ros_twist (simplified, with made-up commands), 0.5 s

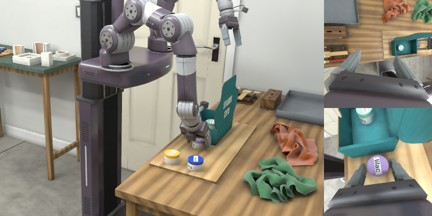R 390 -116 36, 0 62 -79, 100 0 1, 70. L 351 351 345, 37 -22 -90, -24 -96 13, 94. Base. Camera 854 -1417 660, -41 85 -34, 89 45 4

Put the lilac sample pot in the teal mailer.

right_twist: {linear: {x: 0.000, y: 0.000, z: 0.000}, angular: {x: 0.00, y: 0.00, z: 0.00}}
right_gripper: {position: 0.048}
left_twist: {linear: {x: 0.000, y: 0.000, z: 0.000}, angular: {x: 0.00, y: 0.00, z: 0.00}}
left_gripper: {position: 0.094}
cmd_vel: {linear: {x: 0.000, y: 0.000}, angular: {z: 0.000}}
